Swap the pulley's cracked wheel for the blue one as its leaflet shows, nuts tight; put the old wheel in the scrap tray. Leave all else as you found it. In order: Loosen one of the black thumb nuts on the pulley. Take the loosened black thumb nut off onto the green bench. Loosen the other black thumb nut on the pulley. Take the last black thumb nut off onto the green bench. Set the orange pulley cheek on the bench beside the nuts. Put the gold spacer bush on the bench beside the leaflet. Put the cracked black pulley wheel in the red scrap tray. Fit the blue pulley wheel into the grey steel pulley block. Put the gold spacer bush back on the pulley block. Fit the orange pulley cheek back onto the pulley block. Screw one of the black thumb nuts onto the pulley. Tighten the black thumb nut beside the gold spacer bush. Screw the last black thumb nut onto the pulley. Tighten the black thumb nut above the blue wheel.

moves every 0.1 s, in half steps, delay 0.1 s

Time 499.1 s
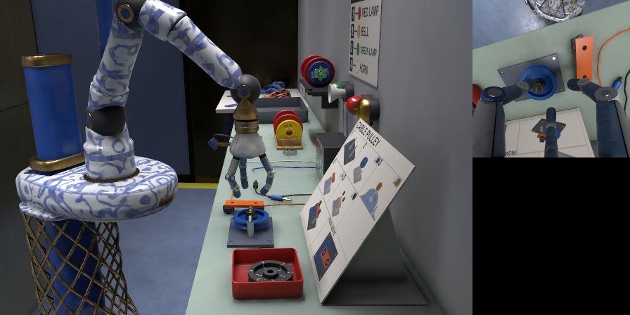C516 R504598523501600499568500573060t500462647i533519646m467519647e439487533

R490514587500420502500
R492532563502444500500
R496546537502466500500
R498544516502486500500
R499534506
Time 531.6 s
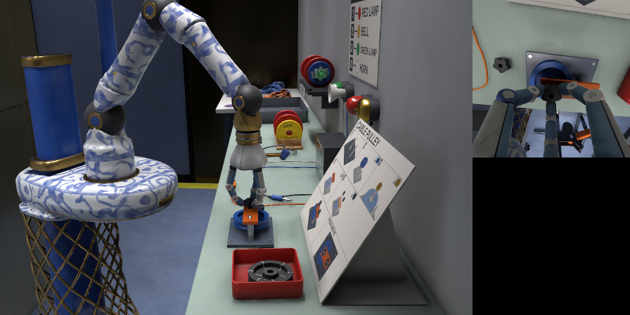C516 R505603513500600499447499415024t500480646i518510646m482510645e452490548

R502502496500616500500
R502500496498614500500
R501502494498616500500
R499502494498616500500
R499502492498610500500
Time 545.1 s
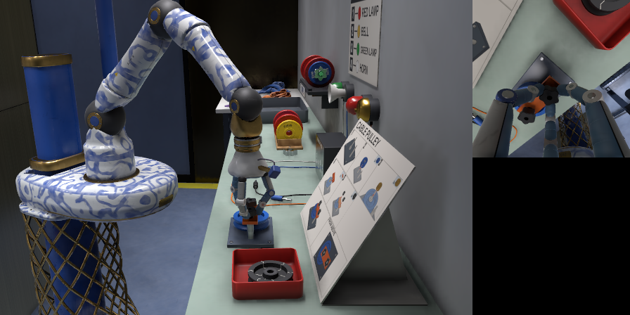C516 R504603496501600499400501494025t500479646i516510646m481509646e457494545

R500504498500602500500
R500504498500584500500t500508497i492493496m509494496e525514528
R500504498500550502500t500503499i497497499m503498499
R502502496t500499500i501500500m499500500e516512517
R502502496498500500500t500498500m499500500e511510513
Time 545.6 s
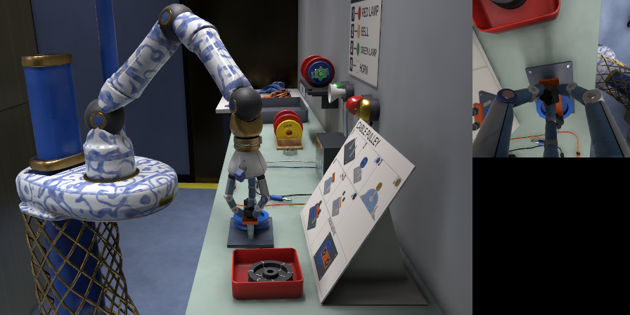C516 R504603497500600499426501568025t500480646i517510646m481510646e462497551

R502502498498492500500t500497500i502500500m499500500e509506509
R502500498500464500500t500497500i502500500m499500500e500500498
R502500498500434500500t500496500i504501499m497501499
R500500500500408500500
R500500502500392502500i503502500
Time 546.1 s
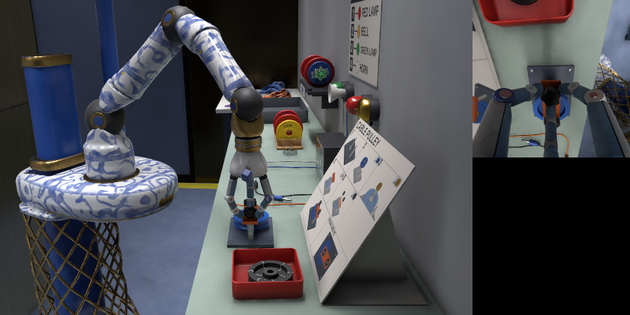C516 R504603496500600499413501549032t500476646i520512647m477512646e463497552

R500500500500386502500t500499500i503502500m500501500
R500498500500386500500i502501501m500501501
R498498500502386500500t500499500
R500500500502386500500
R502500500500386500500
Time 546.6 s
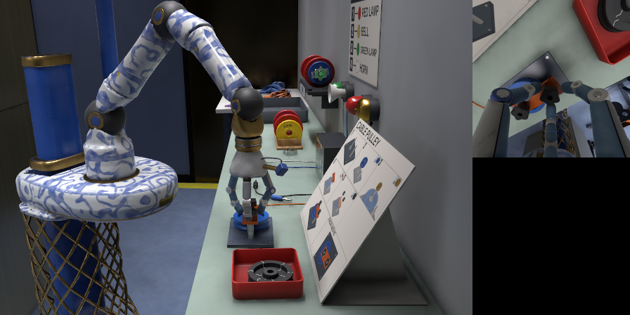C516 R504603496500600499412499452038t500474646i523514647m476514646e458494545

R500500500500384500500
R498498502500384500500
R500498500502386500500
R500500500500386500500
R500500500500384500500
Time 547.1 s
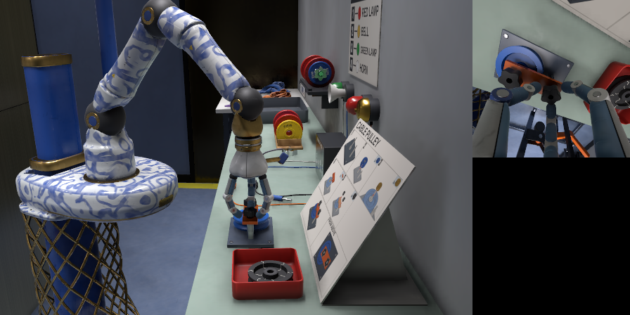C516 R504603496500600499497499400039t500473646i524514647m476514646e453493539

R500500500500384502500
R500500500500386502500
R500500500502386500500
R500500500502386500500
R500500500500386500500
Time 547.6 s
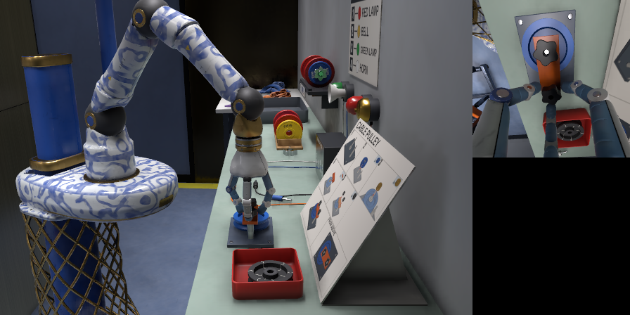C516 R504603496500600499585499447039t500473646i524514647m476514646e449493532

R500500502500384500500
R500498502500386500500
R500498500500386500500
R500500500500386500500
R500500500500384500500
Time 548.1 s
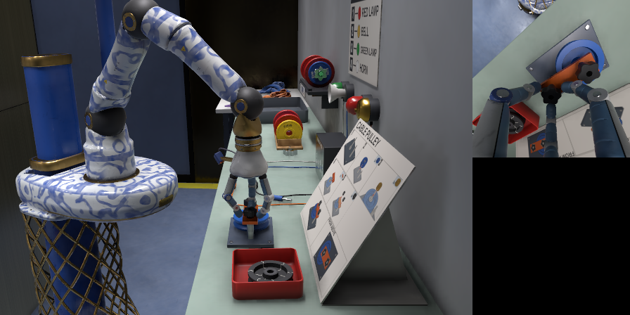C516 R504603496500600499589500546039t500473646i524514647m476514646e444493526

R500500500500386500500
R500500500500386500500
R500500500500386500500
R500498500500384500500
R500498502500386500500
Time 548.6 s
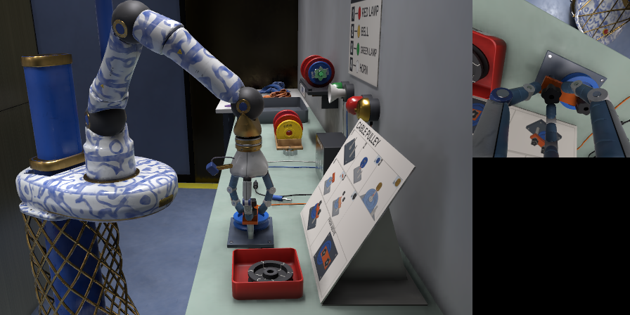C516 R504603496500600499504501600039t500473646i524514647m476514646e440496519

R500500502500386500500e478518464
R500500500500386500500
R500500498500388500500t500502500i497498500m502499500
R500500500500398500500t500504500i495497500m504498500
R500500502500418498500m504498500e478526462
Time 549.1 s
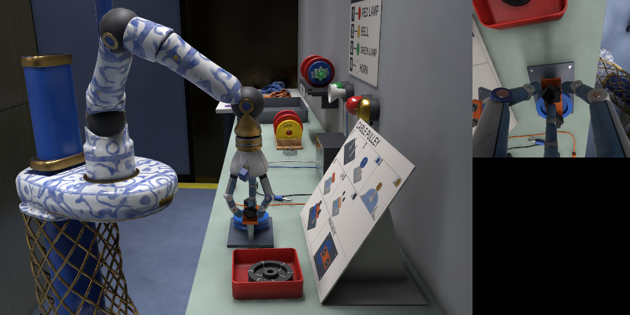C516 R504603496500600499416500554038t500473646i523513647m476514646e435500510

R500498500500452498500t500504501i495497500m504498500
R500500500500482500500t500504500i500500499m504498500
R500500502t500505500m504498500
Rt500499500m504498500
R498500500500506500500t500499500m504497500
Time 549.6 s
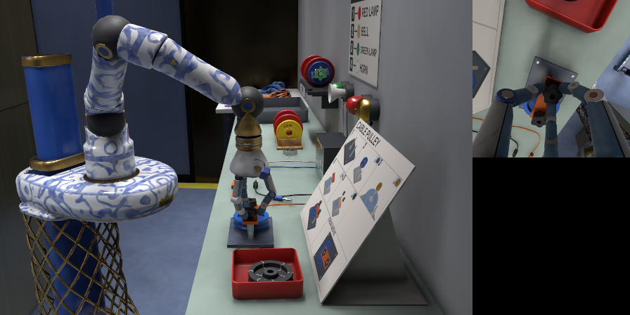C516 R504603496500600499402500518028t500478647i520512647m482511647e432504505

R498500500500534500500t500504498i496498499m504498498
R500500500500566500500t500510497i491495497m508496496
R500500500500592500500t500511496i488494496m509495495
R500500500500608500500t500511496i487494495m509493495
R500500500500612500500t500511495i486493494m510492494
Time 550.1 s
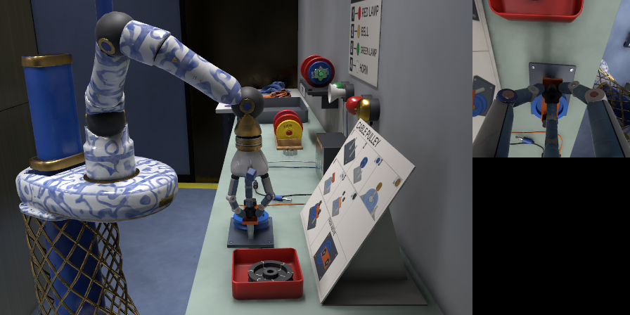C516 R504603496500600499417501556026t500479647i520511646m484511646e434501508

R500500500500616500500t500512495m511491494
R500500500500616500500
R500500502500616500500e512488523
R500500502500616500500
R500500502500616500500
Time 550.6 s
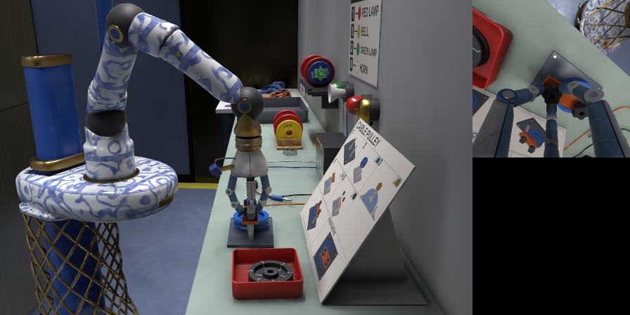C516 R504603496500600499506501600025t500479647i520510646m484510646e438497516

R500500502500616500500
R500500500500616500500
R500500500500614500500
R502500500500614500500
R502502500500614500500
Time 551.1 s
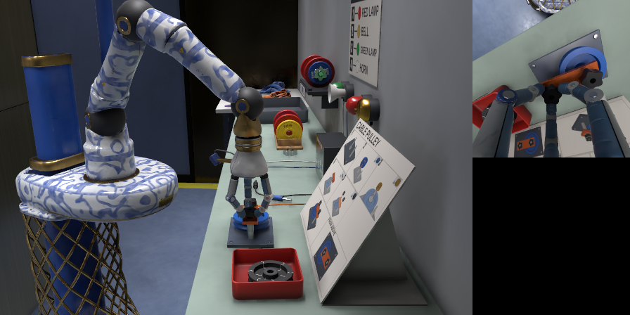C516 R504603496500600499589501545025t500479647i519510646m484510646e443494523

R502502500500616498500
R502500500500614498500
R502500500500616500500
R502502500500616500500
R502502498500614500500
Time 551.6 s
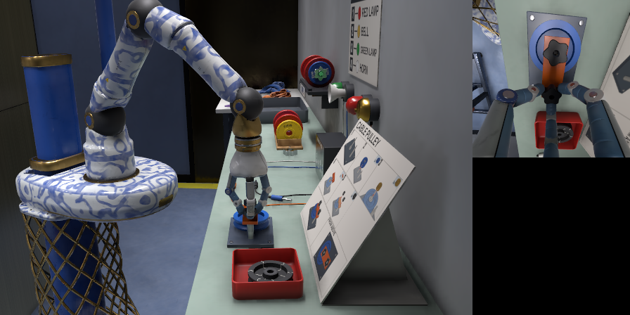C516 R504603496500600499583500445025t500479647i519510646m484509646e447493530

R502502498498614500500
R502502498498614500500
R500502498500616500500
R500502498500616500500i487495494m511491494
R500502496498616500500
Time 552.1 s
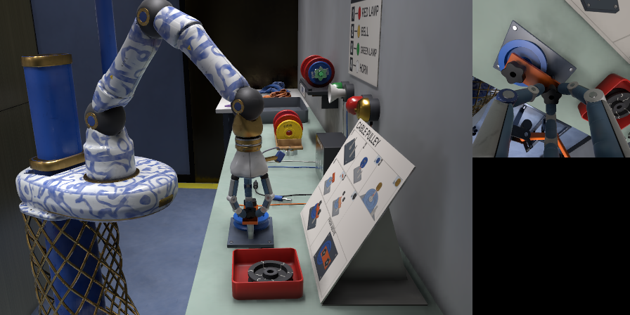C516 R504603496500600499495499400025t500479647i519510646m483509646e452493537

R500502496498614500500
R500502496500616500500e514504519
R498502498500616500500
R498502498498616500500
R498502498498614500500i489493495m513492493
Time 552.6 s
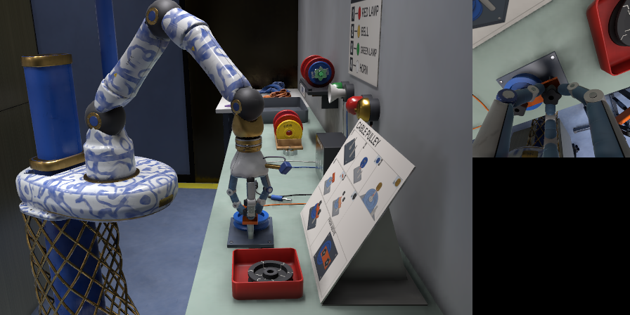C516 R504603496500600500411500455025t500479647i518511646m482508646e456494542

R498502498500614500500
R498502498500612500500
R498502498498602500500
R498502498498584502500t500509496i492495496m510494495
R498502498500548502500t500503499i497498499m503498499e518512518
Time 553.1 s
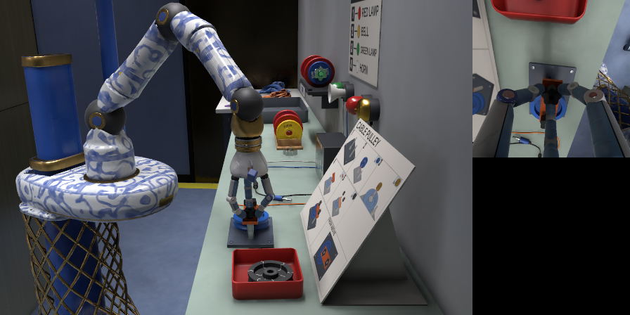C516 R504603496501600499414501551025t500479647i518510646m483509646e461496549

Rt500499500i501500500m499500500
R498502498500500500500t500498500i501500500m499500500e509506509
R500502498500492500500t500498500i502501500m499500500e507506507
R500502500500464500500t500498500i502502500m499501500e500500498
R500500500500434500500t500495500i505503500m496503499
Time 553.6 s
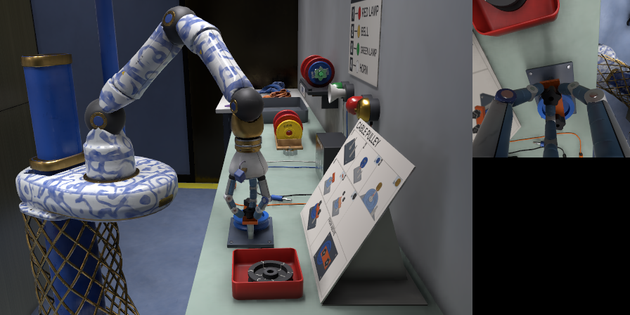C516 R504603496500600499426501567029t500477647i519511646m480510647e464498553

R498500500500408500500i503502500m495504499
R500498500500392500500m496505500
R500498500500386502500i501501501m498503500
R500498500500386500500m500501501
R500500500500386500500m501499500
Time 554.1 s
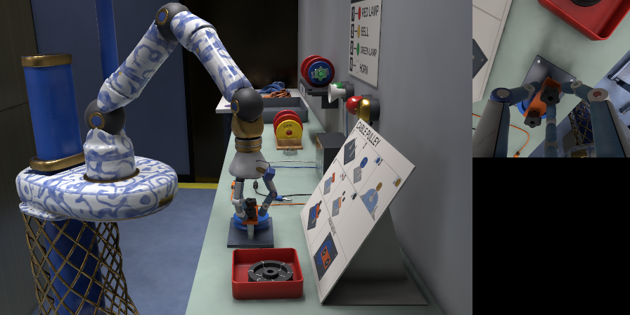C516 R504603496500600499400500491039t500472647i523513646m475514646e460495548

R500500500500386500500m501499500
R500500500500384500500
R500500500502386500500
R500498500502384500500
R500498500500386500500
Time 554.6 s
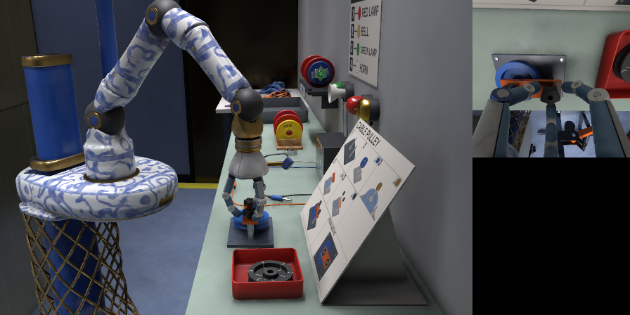C516 R504603496500600499457499410039t500472647i524514647m476514647e455494541

R500500502500388500500
R500500502500386500500
R500500500500384502500
R500500500500386502500
R500500500500386500500
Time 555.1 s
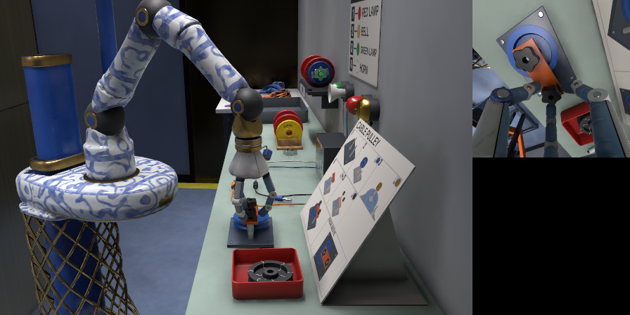C516 R504603496500600499557499418039t500472647i524514647m476514647e450493535

R500500500502386500500
R500498500500386500500
R500498500500386500500
R500498500500386500500
R500500500500386500500
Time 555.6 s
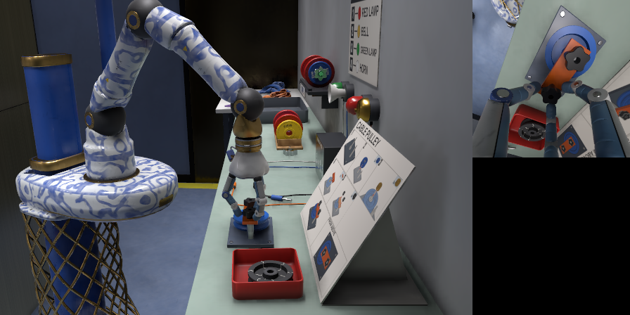C516 R504603496500600499600500507039t500472647i524514647m476514647e446493528

R500500500500386500500
R500500502500384502500
R500500500500386500500
R500500500500386500500
R500498500500386500500
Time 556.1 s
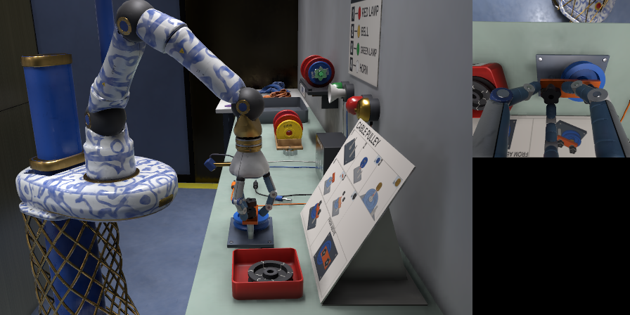C516 R504603496500600499544501590039t500472647i524514647m476514647e442495521

R500500502500384500500
R500500502500386500500
R500500500500386500500e478518464
R500500500500386500500
R500498500500388500500t500503500i497498500m503499500
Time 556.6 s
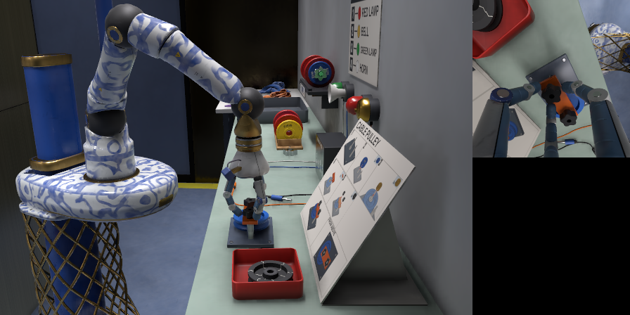C516 R504603496500600499445501584039t500472647i524514647m476514647e437498513

R500498500500400500500t500505500i495497500m505498500
R500500500500418500500t500505500i495497500e481522468
R500500500500450500500t500505500i495497500m504497500
R500500500t500505500i495497500m504497500
Rt500505500i500499500m501500500
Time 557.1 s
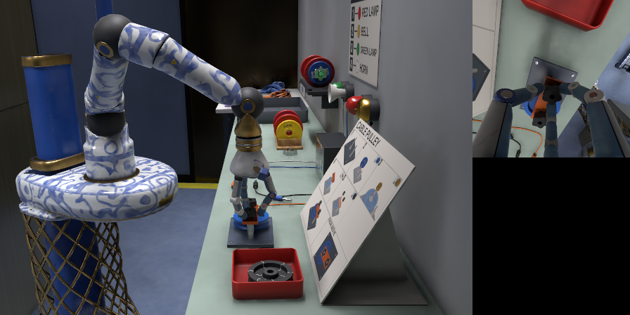C516 R504603496500600499402500519030t500478647i519512647m479512647e433503506

Rt500505500i500499499
R500502500500506500500t500504498i492494496m507496497
R500502500500532500500t500509495i484490492m516491493
R498500500500564500500t500515492i477486487m522487488
R500500498500592500500t500517491i476486486m522487487
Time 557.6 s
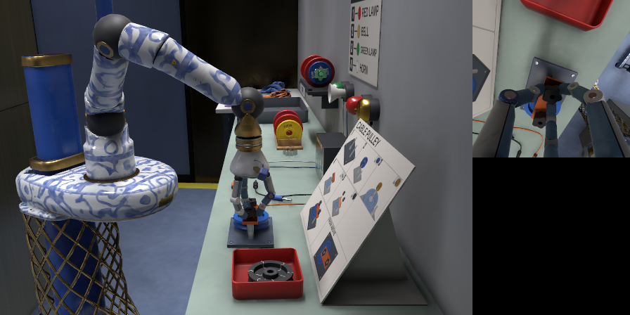C516 R504603496500600499404500527026t500481647i518511647m481511647e433503506

R500500498500608500500t500515492i478488488m519489489
R500500498500614500500t500516492i476487486m521489488
R498500500500614500500
R498500500500616500500
R498500500500616500500
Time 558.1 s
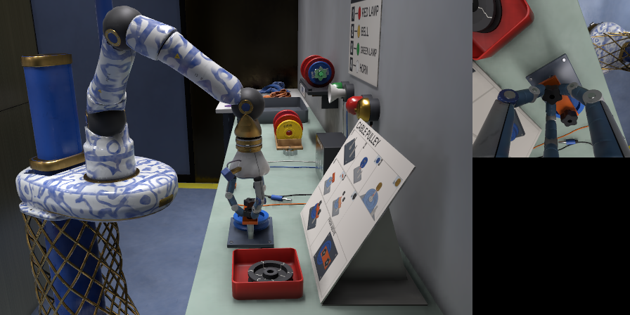C516 R504603496500600499465501594024t500481646i517511647m482510646e437498513

R498500500500616500500
R498500500500616500500
R498500502500614500500
R500500502500616500500
R500500502500614500500
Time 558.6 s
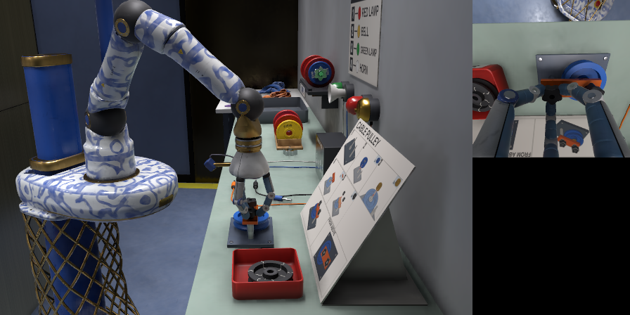C516 R504603496500600499564501577023t500481646i517511647m482509646e442495521

R500500502500616500500
R500500502500614500500e514496521
R500500502500616500500
R500500502500616500500
R502500502500616500500
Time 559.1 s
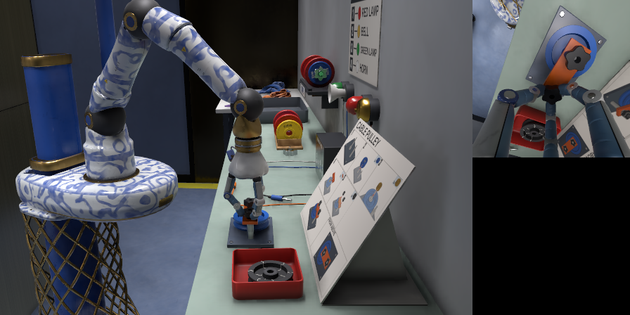C516 R504603496500600499599500484023t500481646i517511647m482509646e446493528

R502500500500614500500
R502502500500614500500
R502502500498614500500
R502502500498614500500
R502502500500614500500
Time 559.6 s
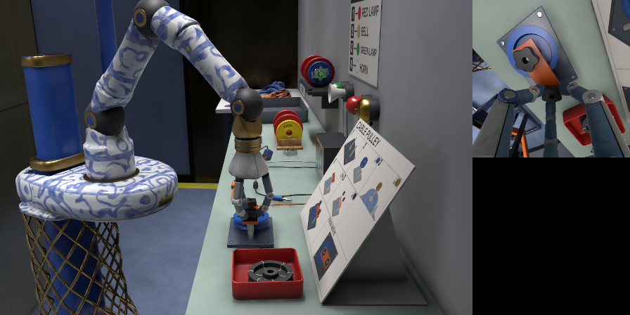C516 R504603496500600499535499406023t500481646i517511647m482509646e450493534

R502502498500616500500
R502502498498614500500t500517492i478487487m522490488
R502502496498614500500
R502502496498616500500
R502502496498614500500
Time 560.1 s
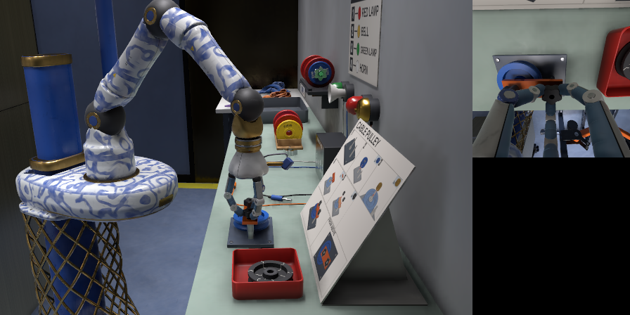C516 R504603497500600499437499423023t500481646i517511647m482509646e455494541

R502502496498616500500
R499502494500616498500
R499502494500616498500e516508519
R499502494498614500500
R497502492498604502500m519487489
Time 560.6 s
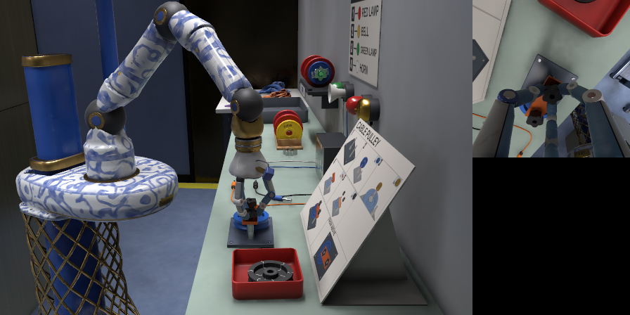C516 R505603497501600500401501515024t500481646i518509647m484511646e460495548

R495502492500584500500i475490486m516485489
R493502493500550500500i473493486m514482489
R493502493500520502500i472495487m512480490
Rt501517491i471495486m513486491
Rt501517491i475496488m516485490
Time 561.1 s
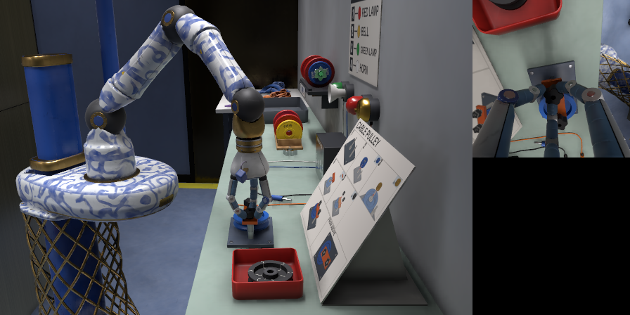C516 R505603496500600499427501568022t500481646i518506646m484511645e463497552

Rt501513494i483494492m514488493
Rt500504498i494499498m505496498
R496500500500498500500t500499500i501500500m501500500
R496502500500496500500t500499500i501501500m499501500
R496502500500492500500t500499500i502502500m499501500
R498502500498468502500t500498500i502502500m499501500
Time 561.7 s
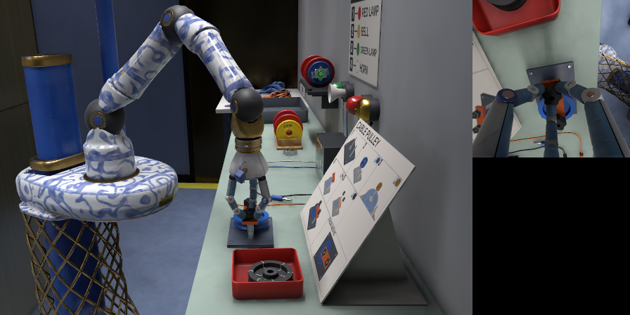C516 R504603496501600499426501568026t500479647i519506646m481512646e463497551

R498500500498440502500t500495500i505504500m496503500
R500500500500418500500t500494500i504505500m495503500
R500500500502404500500i503505500m495504499
R500498500500396500500t500498500m498501500
R500498500500396500500i501502500m500499500
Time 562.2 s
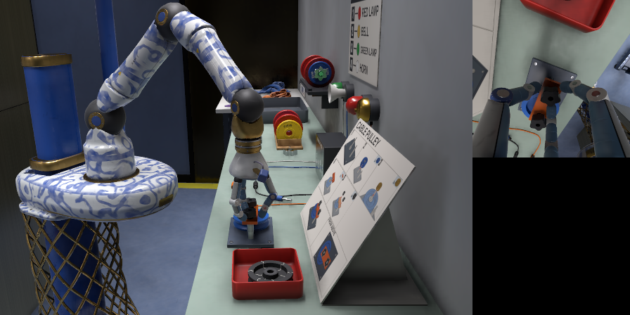C516 R504604496500600499400500509039t500472647i523512646m475515646e460496548

R500500500500398500500
R500500500500400500500t500503500i498500500
R500498500500408500500t500505500i496498500m504498500
R500498500500424500500t500505500
R500500500500456500500t500505500i496498500m504498500
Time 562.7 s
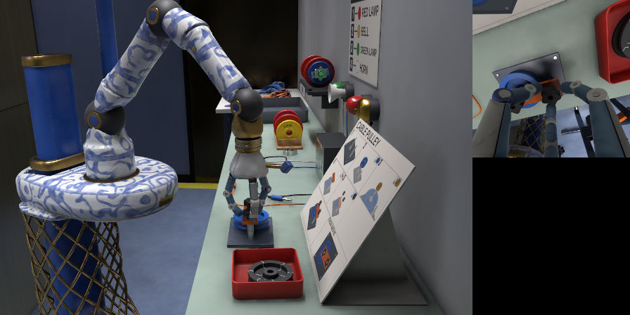C516 R504603496500600499430499429035t500475647i522512646m477513646e456494542

Rt500500499i496498500m504498500
Ri496498500m504498500
Ri496498500m499500500
R500500498500506500500i496498500m499501500
R500500500500534500500i499500499m502499499
